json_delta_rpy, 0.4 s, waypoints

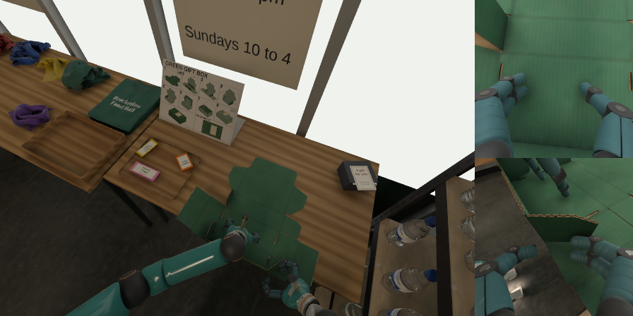R 499 -144 21, 35 70 -62, 89 -46 -2, 46, tips 0 -32 129, 12 31 130, -12 31 131. L 585 14 22, 49 7 -87, 5 -100 -6, 84, tips 0 51 146, 12 -51 147, -12 -50 147. Base. Camera 332 -70 904, 51 23 -83, 44 -90 2

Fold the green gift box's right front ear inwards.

{"right": {"position": {"x": 8.5, "y": 53.8, "z": 3.9}, "rotation": {"roll": 0.0, "pitch": 0.0, "yaw": -0.1}, "grip": 0.37, "thumb": {"thumb_x": 0.0, "thumb_y": -0.1, "thumb_z": -0.1}, "index": {"index_x": 0.0, "index_y": 0.8, "index_z": 0.4}, "middle": {"middle_x": 0.0, "middle_y": 0.7, "middle_z": 0.0}}, "left": {"position": {"x": -1.0, "y": 1.9, "z": -18.4}, "rotation": {"roll": 1.5, "pitch": 1.3, "yaw": 0.4}, "grip": 0.76, "thumb": {"thumb_x": 0.0, "thumb_y": 11.2, "thumb_z": -1.0}, "index": {"index_x": 0.0, "index_y": -0.2, "index_z": 0.4}, "middle": {"middle_x": 0.0, "middle_y": -0.8, "middle_z": 0.0}}, "base": {"forward": 0.1, "left": 0.0, "turn_left": 0.0}}
